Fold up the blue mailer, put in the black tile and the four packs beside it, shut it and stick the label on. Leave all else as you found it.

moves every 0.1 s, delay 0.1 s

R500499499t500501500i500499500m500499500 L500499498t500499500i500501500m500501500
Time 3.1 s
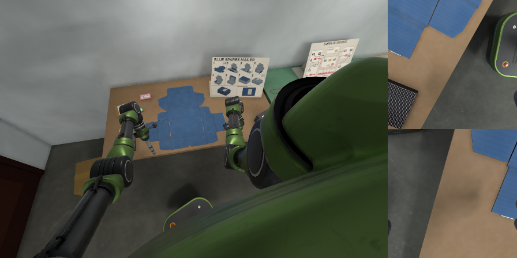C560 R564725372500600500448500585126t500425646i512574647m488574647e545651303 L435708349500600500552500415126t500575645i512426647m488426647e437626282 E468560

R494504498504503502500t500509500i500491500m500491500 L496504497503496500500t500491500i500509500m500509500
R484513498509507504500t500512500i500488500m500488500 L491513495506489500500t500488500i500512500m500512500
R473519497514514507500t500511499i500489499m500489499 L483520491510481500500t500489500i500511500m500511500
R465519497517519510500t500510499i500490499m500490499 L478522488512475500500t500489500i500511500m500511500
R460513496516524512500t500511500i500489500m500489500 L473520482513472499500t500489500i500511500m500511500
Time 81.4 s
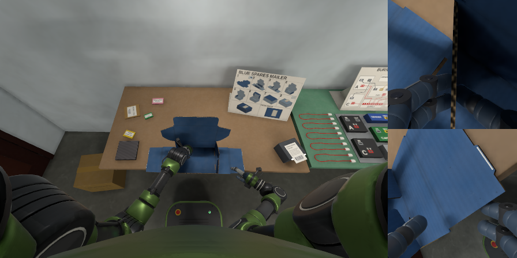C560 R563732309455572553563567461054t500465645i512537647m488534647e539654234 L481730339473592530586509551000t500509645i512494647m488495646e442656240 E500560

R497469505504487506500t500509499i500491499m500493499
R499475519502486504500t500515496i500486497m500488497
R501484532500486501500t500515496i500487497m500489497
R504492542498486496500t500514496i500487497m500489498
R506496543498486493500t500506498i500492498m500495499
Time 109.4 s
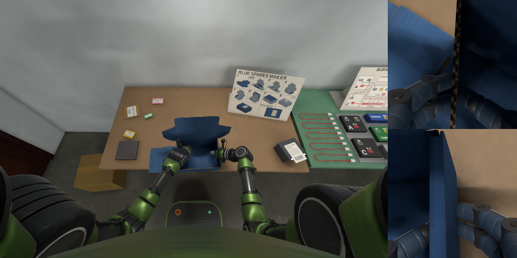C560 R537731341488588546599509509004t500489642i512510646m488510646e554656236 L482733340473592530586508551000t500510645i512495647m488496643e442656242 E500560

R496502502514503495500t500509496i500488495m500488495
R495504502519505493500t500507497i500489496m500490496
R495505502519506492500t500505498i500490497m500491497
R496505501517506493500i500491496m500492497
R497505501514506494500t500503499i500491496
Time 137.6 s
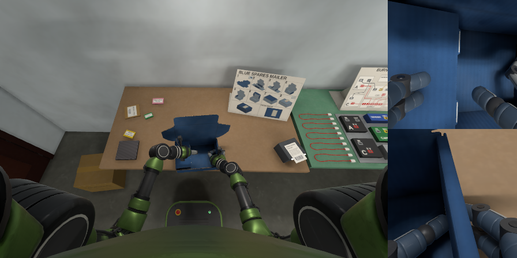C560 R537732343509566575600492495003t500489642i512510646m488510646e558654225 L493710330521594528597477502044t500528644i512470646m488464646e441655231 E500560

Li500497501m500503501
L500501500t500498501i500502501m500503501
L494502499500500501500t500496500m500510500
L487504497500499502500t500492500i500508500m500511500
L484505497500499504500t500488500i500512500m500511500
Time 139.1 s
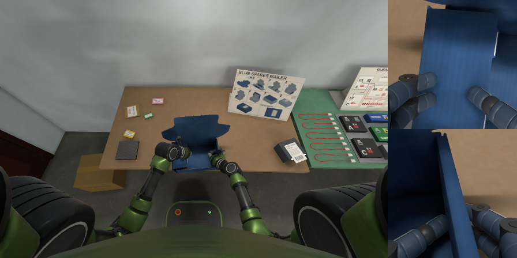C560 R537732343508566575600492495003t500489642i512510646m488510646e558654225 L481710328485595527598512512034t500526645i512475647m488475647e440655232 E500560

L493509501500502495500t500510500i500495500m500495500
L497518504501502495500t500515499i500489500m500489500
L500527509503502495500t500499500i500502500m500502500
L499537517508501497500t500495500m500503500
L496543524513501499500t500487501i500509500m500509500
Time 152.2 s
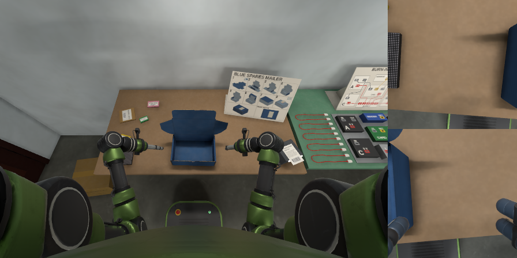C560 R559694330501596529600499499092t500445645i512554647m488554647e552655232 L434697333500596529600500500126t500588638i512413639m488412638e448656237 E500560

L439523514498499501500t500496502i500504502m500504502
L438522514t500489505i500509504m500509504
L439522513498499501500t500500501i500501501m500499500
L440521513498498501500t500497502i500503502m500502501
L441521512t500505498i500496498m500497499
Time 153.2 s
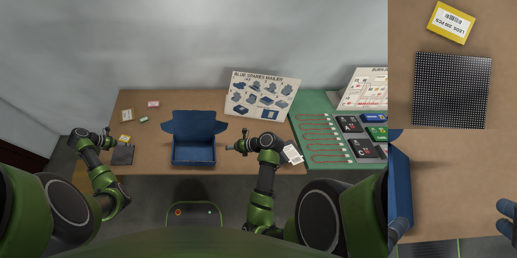C560 R559694330501596529600499499092t500445645i512554647m488554647e552655232 L389714344499597524600500503126t500586639i512415640m488415640e429653264 E500560

hold
hold
hold
hold
L500509497496500500500
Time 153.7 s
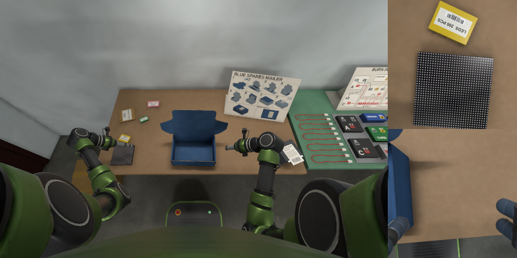C560 R559694330501596529600499499092t500445645i512554647m488554647e552655232 L388714344499597524600501503126t500586639i512415640m488415640e428653265 E500560

L500520493491500500500
L500532489487499500500
L501536488485499499500
L501533490488499500500
L501527493492500500500
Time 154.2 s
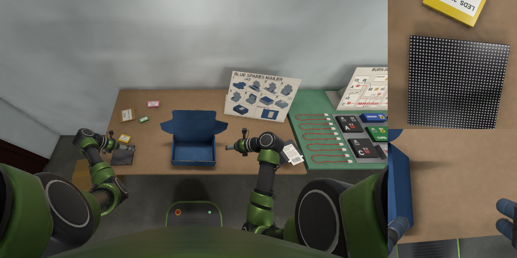C560 R559694330501596529600499499092t500445645i512554647m488554647e552655232 L388726340499600508600501503126t500586639i512415640m488415640e425651269 E500560

L501522496
L500518498
L500512499
hold
L501501499500500500500
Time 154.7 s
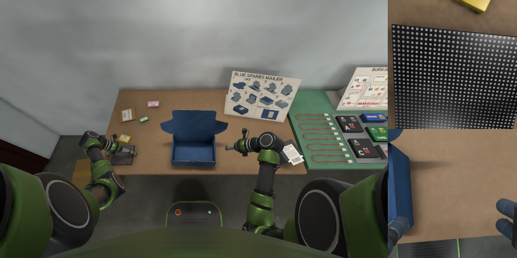C560 R559694330501596529600499499092t500445645i512554647m488554647e552655232 L388734339499600504600501503126t500586639i512415640m488415640e423649273 E500560

Lt500497503i500504503m500504503
Lt500489507i500512507m500512507
Lt500488506i500513506m500512506
Lt500485504i500513504m500513504
Lt500499500i500511501m500511501
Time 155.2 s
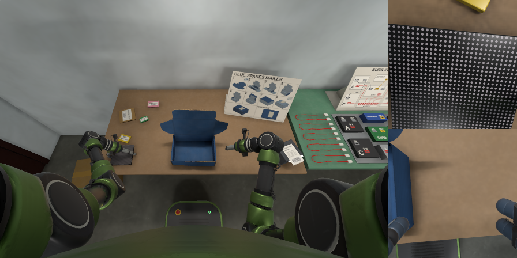C560 R559694330501596529600499499092t500445645i512554647m488554647e552655232 L388735339499600504600501503126t500577644i512426646m488425646e422649273 E500560

Lt500503499i500506500m500506500
Lt500493502i500503501m500502501
Lt500481505i500505502m500506503
Lt500474506i500511504m500512504
Lt500476506i500517505m500516505
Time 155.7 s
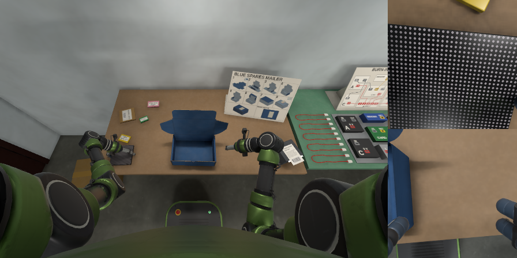C560 R559694330501596529600499499092t500445645i512554647m488554647e552655232 L388734339499600503600501503125t500572645i512430646m488429646e422649273 E500560

Lt500477504i500520504m500519504
Lt500478504i500520504
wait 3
L500486499
L502473499
L511464500
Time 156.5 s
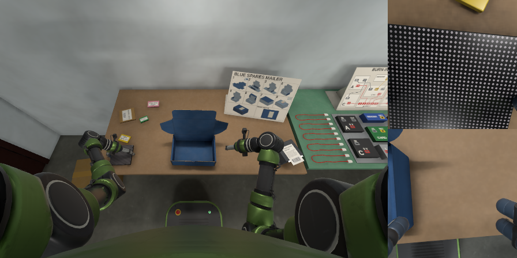C560 R559694330501596529600499499092t500445645i512554647m488554647e552655232 L388732339499600504600501503123t500571645i512430646m488430646e423649273 E500560

L525465500
L545474500500501500500
L560482501500502500500
L570486500500503499500
L571485500500504498500
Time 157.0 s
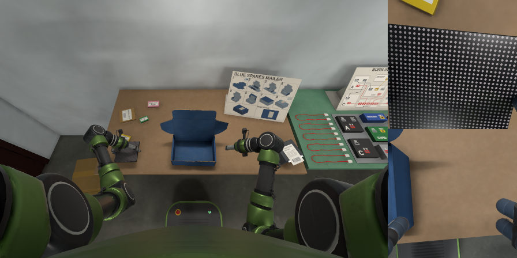C560 R559694330501596529600499499092t500445645i512554647m488554647e552655232 L405720339499600504600501502123t500571645i512430646m488430646e432653265 E500560

L571483498500504498500
L570482498500505498500
L571481497501505498500
L570481497501505497500
L571482497501504498500
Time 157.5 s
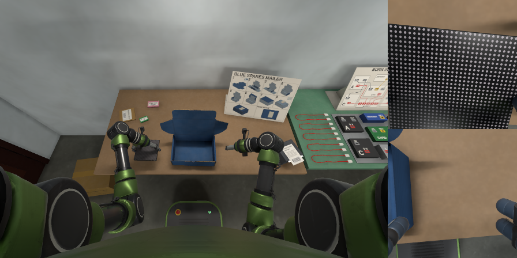C560 R559694330501596529600499499092t500445645i512554647m488554647e552655232 L436713339501600504600500495123t500571645i512430646m488430646e442656255 E500560

L571483498501503499500
L572486499
L572489500502500500500
L573492501503499500500
L573495502505497500500
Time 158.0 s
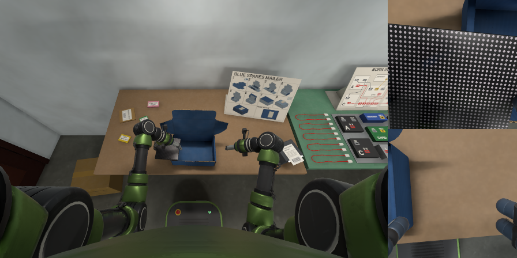C560 R559694330501596529600499499092t500445645i512554647m488554647e552655232 L468707338500600505600500492123t500571645i512430646m488430646e445656251 E500560

L573499503507496500500
L569503504507495500500
L556515505504495500500
L538529505500496499500
L520544505496498499500
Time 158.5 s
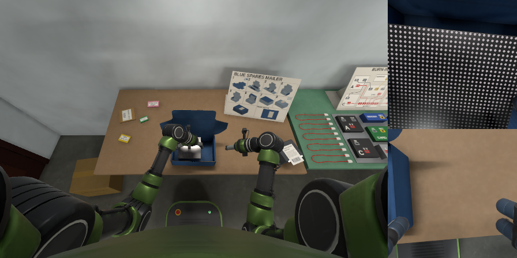C560 R559694330501596529600499499092t500445645i512554647m488554647e552655232 L497709340498599512600502498123t500571645i512430646m488430646e448656252 E500560

L508551506494499499500
L501546505494500499500
L499536503496500499500
L499526501498500499500
L499521499t500483504i500514503m500513503
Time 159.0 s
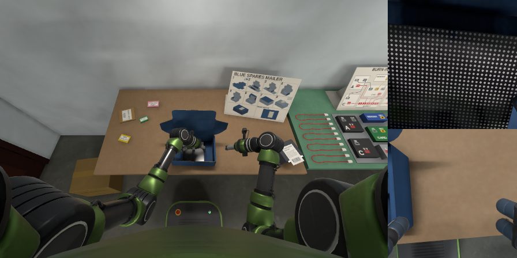C560 R559694330501596529600499499092t500445645i512554647m488554647e552655231 L501729341499600504600501499123t500571645i512430646m488430646e451655260 E500560

L499513499t500494501i500505501m500504501
Lt500501500i500499500m500499500
Lt500502500i500498500m500498500
Lt500503501i500497501m500497501
Lt500504500i500496500m500497500
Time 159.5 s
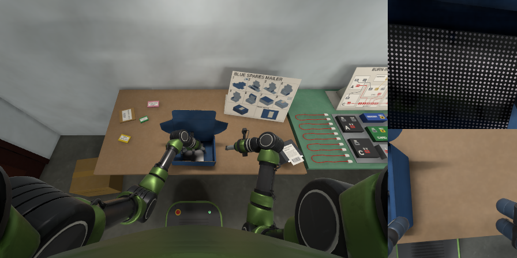C560 R559694330501596529600499499092t500445645i512554647m488554647e552655232 L500733341499600504600501499126t500573645i512428646m488427646e452654262 E500560

Lt500508497i500493497m500493497
Lt500506497
hold
hold
hold
hold
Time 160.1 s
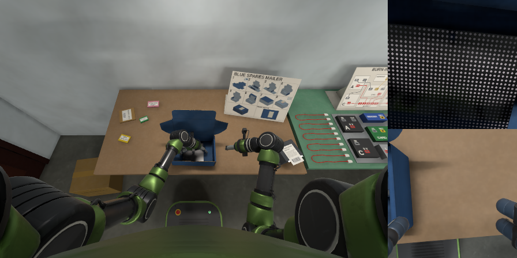C560 R559694330501596529600499499092t500445645i512554647m488554647e552655232 L500733341499600504600501499126t500581642i512420643m488420643e452654262 E500560

R501489502503500500500 L500487499501500500500
R502477506506500500500 L500473497502500500500
R504462512510500500500 L500455494506500500500
R504452515513500500500 L498444491509500500500
R505445517515500500500 L490441489510500500500
R506442518516500500500 L479445489509500500500
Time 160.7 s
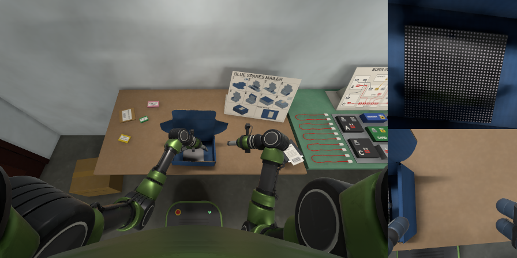C560 R560683334501592539600499499092t500445645i512554647m488554647e552655233 L500720340499600510600501499126t500581642i512420643m488420643e449656255 E500560

R506441519517500500500 L460460490507500500500
R506441520517500500500 L444473492505500500500
R505443519516500500500 L433482492504500500500
R505446517515500500500 L430484492504500500500
R504455513513500500500 L429485491504500500500
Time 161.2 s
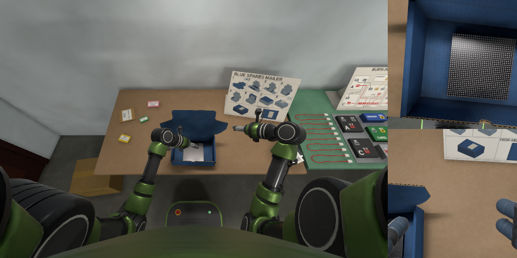C560 R563657343501580560600499499092t500445645i512554647m488554647e554656240 L482703337500598520600500499126t500581642i512420643m488420643e444656242 E500560

R504465509510500500500 L430485490504500501500
R502480505506500500500 L430485489504500501500
R501491502 L433485490504500501500
R500498500 L444488491504500501500
L457491493
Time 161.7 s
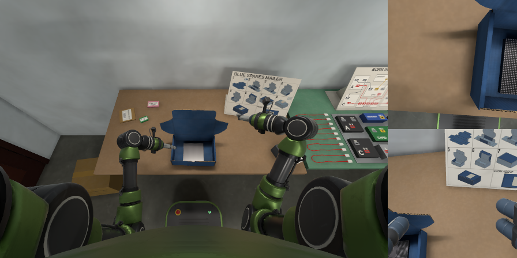C560 R564643348501571570600500499092t500445645i512554647m488554647e556656246 L452696333501596527600499499126t500581642i512420643m488420643e447656234 E500560

L475495496
L488497498
hold
hold
hold
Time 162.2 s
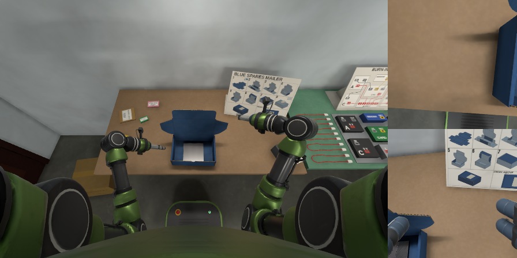C560 R564643348501571570600500499092t500445645i512554647m488554647e556656245 L441694332500596529600500499126t500581642i512420643m488420643e448656235 E500560

B501500500
B506505500
B515513500
L498501501 B525523500
R495500504500500500500 L495503504500500499500 B535531500
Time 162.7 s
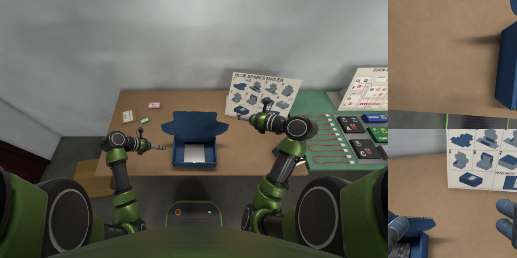C560 R564642349501571571600500499092t500445645i512554647m488554647e555656247 L440693333500596529600501499126t500581642i512420643m488420643e447656236 E500560

B542537500
B546540500
B547542501
L502499498 B545540501
B540536500
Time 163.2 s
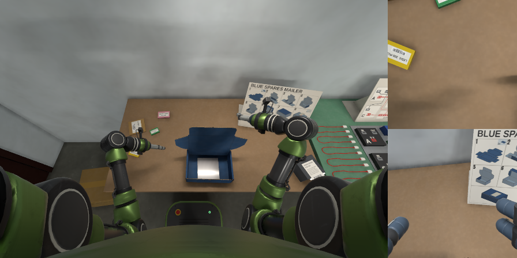C560 R565643348501571571600500499092t500445645i512554647m488554647e559656242 L441694332501596529600500499126t500581642i512420643m488420643e451656232 E500560

B534530500
B525523500
B515513500
hold
hold
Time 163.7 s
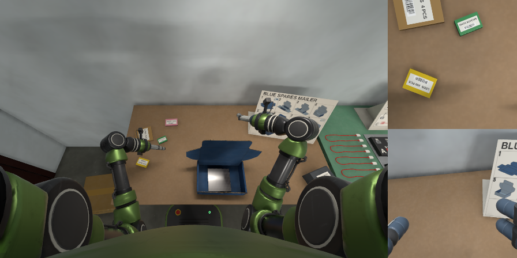C560 R565642347501571571600500499092t500445645i512554647m488554647e558656243 L442694330501596529600499499126t500581642i512420643m488420643e451655232 E500560

hold
R501500499
hold
hold
hold
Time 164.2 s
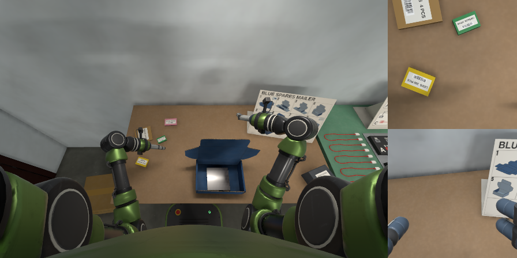C560 R564643348501571571600500499092t500445645i512554647m488554647e555656246 L440694332500596529600500499126t500581642i512420643m488420643e448656235 E500560

hold
hold
hold
hold
hold
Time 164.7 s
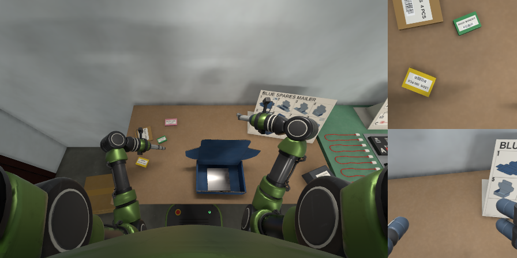C560 R564643348501571571600500499092t500445645i512554647m488554647e556656245 L440694332500596529600500499126t500581642i512420643m488420643e448656235 E500560

L494504509500498500500t500495503i500504503m500505503
L489509519499496500500
L482515533499494500500t500495503i500505503m500505503
L477518543499493500500t500496502i500504502m500504502
L473521550499491500500t500498501m500502501
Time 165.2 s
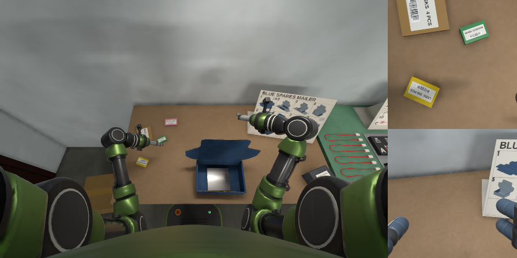C560 R564643348501571571600500499092t500445645i512554647m488554647e556656245 L436698340499596528600500504126t500576645i512424646m488425646e447656240 E500560

L471522552499490500500
L471522552499490500500
L471522552499491501500
L471521551499491501500
L473520549499491501500
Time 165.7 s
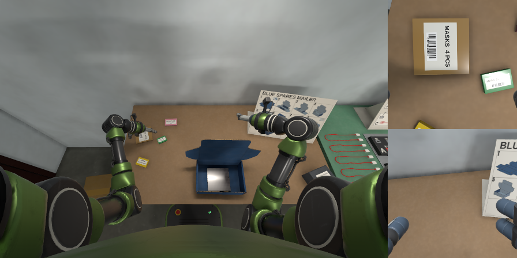C560 R564643348501571571600500499092t500445645i512554647m488554647e556656245 L424708363495597525598500518126t500575646i512426647m488426647e439654262 E500560

L477516540499492500500
L483511530499494500500
L490506517
hold
L500500500501499501500
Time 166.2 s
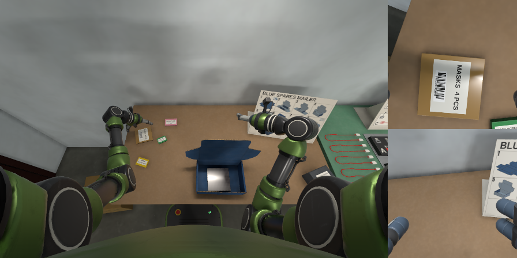C560 R564643348501571571600500499092t500445645i512554647m488554647e556656244 L416714378493597522596501527126t500575646i512426647m488426647e432649279 E500560

hold
hold
L500509497496500499500
L499521495491501497500
L499532493487501496500
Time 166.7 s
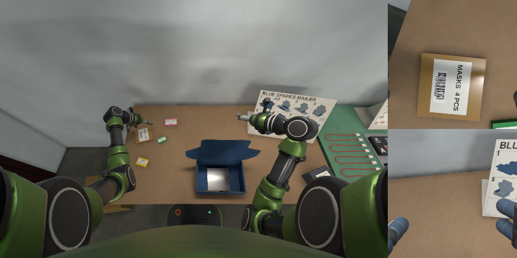C560 R564643348501571571600500499092t500445645i512554647m488554647e556656245 L416716378493598520596501528126t500575646i512426647m488426647e432648280 E500560

L499536492486501496500
L500533492488500497500
L500527494493500498500
L500521496497500499500
L500517498
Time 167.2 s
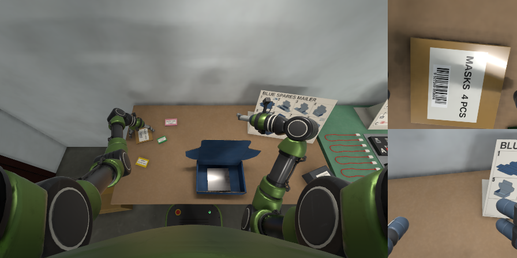C560 R564643348501571571600500499092t500445645i512554647m488554647e556656244 L416731374498600503596501527126t500575646i512426647m488426647e428642292 E500560

L500511498
hold
L501501499
Lt500496500i500504500m500504500
Lt500488500i500512500m500512500
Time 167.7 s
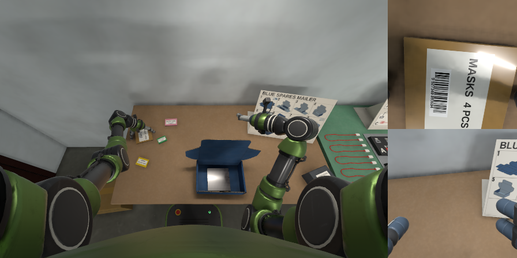C560 R564643348501571571600500499092t500445645i512554647m488554647e556656245 L415734375498600503596501527126t500575646i512426647m488426647e426639296 E500560

Lt500488500m500512500
Lt500488500i500511499m500512500
Lt500497501i500501500m500503501
Lt500492502i500505501m500507502
Lt500487502i500509502m500510502
L500501498t500485502i500511502m500512502
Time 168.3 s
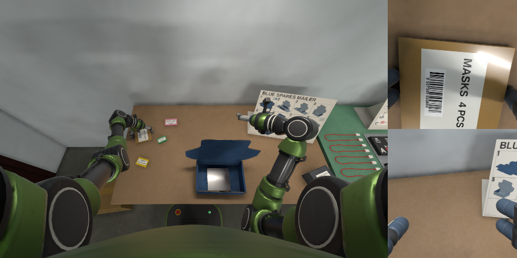C560 R564643348501571571600500499092t500445645i512554647m488554647e556656245 L415734375498600503596501526108t500563646i512439647m488437647e426639296 E500560

hold
Li500511501m500511501
L500500498
L500489498
L501477498
L504463493501501500500
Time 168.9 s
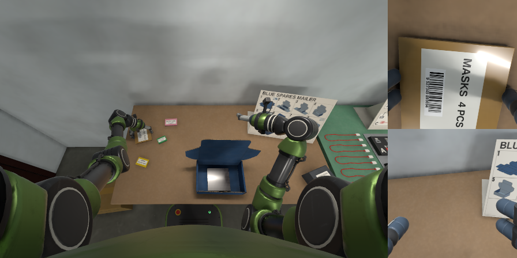C560 R564643348501571571600500499092t500445645i512554647m488554647e556656245 L415732374498600503596501527104t500561646i512440647m488440647e427640295 E500560

L510457485502503500500
L519458470505505500500
L527462458507508500500
L531465450508509501500
L532466448508510501500
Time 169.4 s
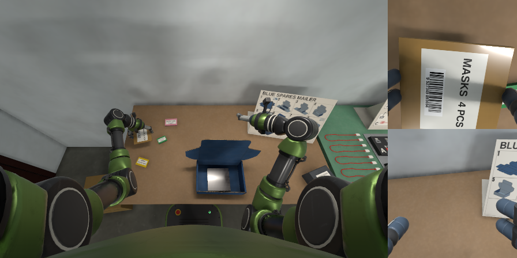C560 R564643347501571571600500499092t500445645i512554647m488554647e556656245 L422715364498599510598500520104t500561646i512440647m488440647e434650277 E500560

L533467448508510501500
L533467448509510501500
L532467449509509500500
L530468451508509500500
L525473458506507500500
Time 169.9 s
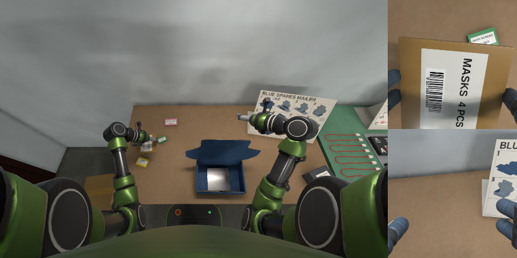C560 R564643348501571571600500499092t500445645i512554647m488554647e556656245 L436701342499597524600500506104t500561646i512440647m488440647e444656248 E500560

L519480468505506500500
L511488481
hold
hold
hold
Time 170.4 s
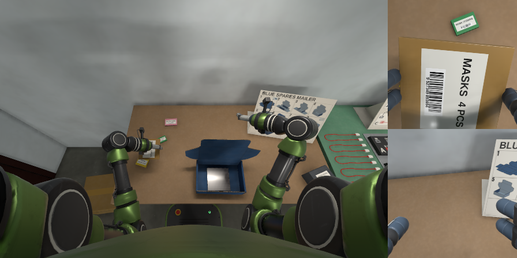C560 R564643348501571571600500499092t500445645i512554647m488554647e556656246 L442694332500596529600500499104t500561646i512440647m488440647e448656234 E500560

hold
hold
B496506505
B488516513
B478527523
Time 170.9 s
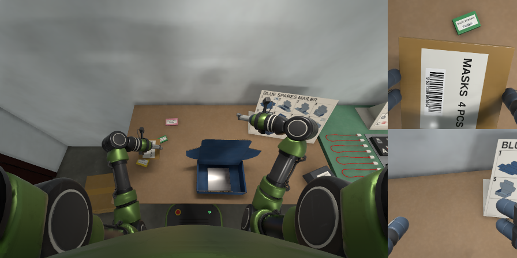C560 R564643348501571571600500499092t500445645i512554647m488554647e555656245 L441694331500596529600500499104t500561646i512440647m488440647e448655234 E500560

B471535531
L494499495 B465542537
B461547541
B460548542
B461546541
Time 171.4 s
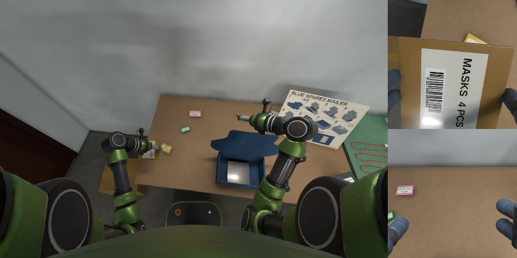C560 R564642347501571571600500499092t500445645i512554647m488554647e559656246 L442694331501596529600499499104t500561646i512440647m488440647e452655237 E500560

B465542537
B471535531
L503499500500500501500 B478527524
B487517515
hold
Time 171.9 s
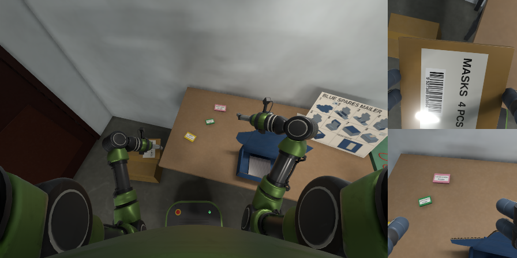C560 R565642348501570571600500499092t500445645i512554647m488554647e559656247 L443694333501596529600500499104t500561646i512440647m488440647e451656237 E500560

hold
hold
hold
hold
hold
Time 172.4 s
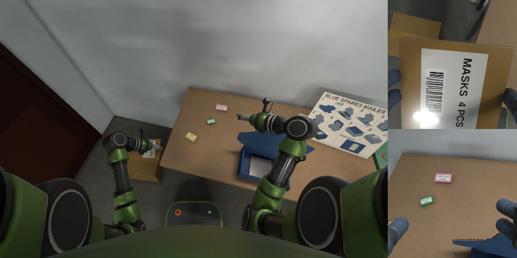C560 R564643348501571571600500499092t500445645i512554647m488554647e555656244 L441694332500596529600500499104t500561646i512440647m488440647e447655233 E500560

hold
hold
hold
hold
hold
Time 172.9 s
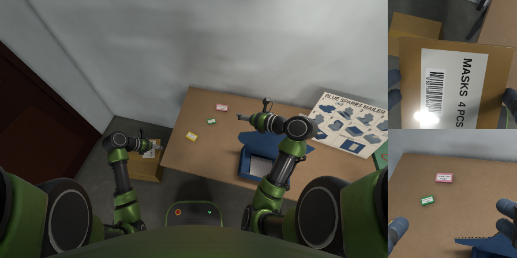C560 R564643348501571571600500499092t500445645i512554647m488554647e556656245 L442694332500596529600500499104t500561646i512440647m488440647e448656234 E500560

hold
R490508501498502501500t500498500i500502500m500502500
R480518506495504501500
R468532511492507502500i500502500
R460540514490509503500
